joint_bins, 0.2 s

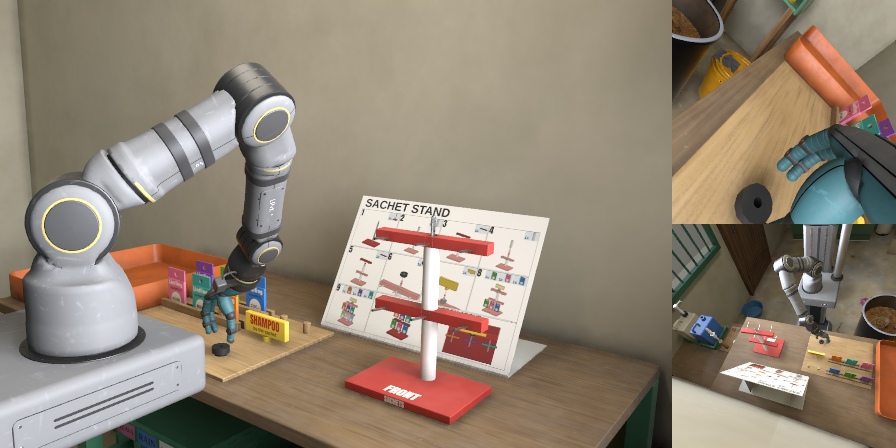R joints 36 53 45 116 7 19 -93, 410 143 51, 0 0 -100, 14 99 0, 51, tips 13 7 104, 17 71 105, 3 72 105. Torso joints 590. Base. Camera -361 -738 481, 77 61 -19, 62 -78 1

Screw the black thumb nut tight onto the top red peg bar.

126 136 124 124 125 125 126 164 128 128 128 128 128 128 128 128 128 128 128 128 128
